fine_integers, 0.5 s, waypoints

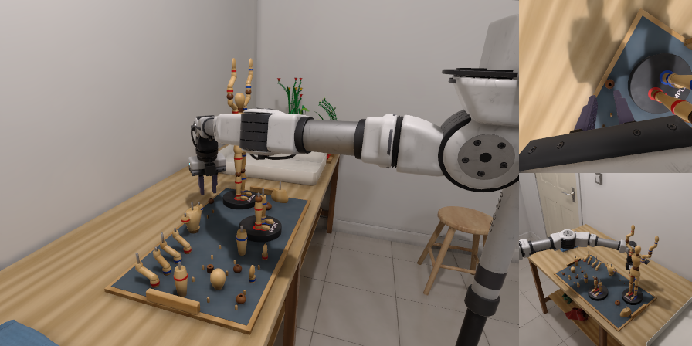R 873 -347 70, 8 -13 -99, -74 -67 2, 30. Base. Camera 395 523 486, 30 -89 -34, -94 -33 1
87346,-34739,7019,27888,-12391,1990,3008,0,0,0

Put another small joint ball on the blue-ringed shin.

87723,-36521,6330,28214,-11681,2294,3008,-4,1,1
